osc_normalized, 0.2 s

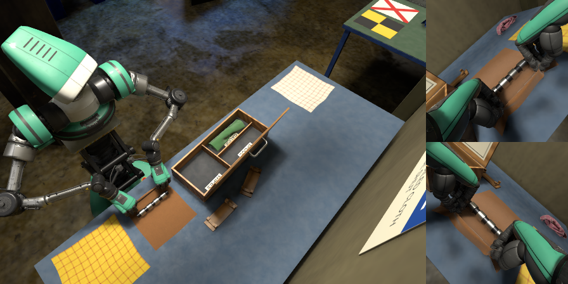R 468 -80 845, -1 10 -100, 96 27 1, 0, tips 15 37 123, 21 48 125, 4 47 125, -13 47 121, -28 49 109. L 470 64 846, -2 -9 -100, -96 28 -1, 0, tips 16 -37 123, 21 -48 125, 4 -44 123, -12 -42 119, -27 -49 109. Base. Camera 1047 -174 2069, -39 41 -82, 70 71 2

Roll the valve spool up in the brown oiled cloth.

[0.024, -0.005, 0.042, -0.016, 0.025, 0.002, 1.00, 0.000, 0.000, 0.000, 0.000, 0.000, 0.000, 0.000, 0.000, 0.000, 0.000, 0.000, 0.000, 0.000, 0.000, 0.000, 0.021, 0.005, 0.047, 0.009, 0.024, 0.000, 1.00, -0.013, 0.076, 0.058, 0.010, -0.050, 0.032, -0.001, -0.014, 0.015, 0.000, -0.014, 0.007, 0.000, 0.000, 0.000, 0.000, 0.000, 0.000]
